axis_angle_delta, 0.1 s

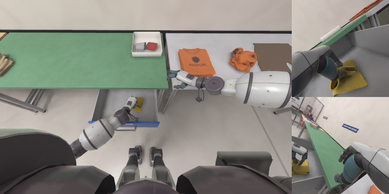R 515 -185 944, 32 35 -88, 59 65 47, 50, tips 22 23 153, 30 93 154, 6 94 154. L 468 100 688, 32 -7 -95, -92 20 -33, 0, tips 23 -46 154, 31 -66 155, 6 -63 155. Base. Head 0 63. Camera 112 0 1513, 45 0 -89, 0 -100 0

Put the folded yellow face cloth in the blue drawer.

right position: 0.0 0.0 0.0; gripper: 5.0; thumb: 0.0 0.0 0.0; index: 0.0 0.0 0.0; middle: 0.0 0.0 0.0
left position: -0.1 0.0 -0.5; rotation: 0.24 0.97 0.00 2.1; thumb: 0.1 -2.4 -0.9; index: -0.2 1.4 -0.6; middle: 0.1 0.8 -0.4
base: 0.0 0.0 0.0
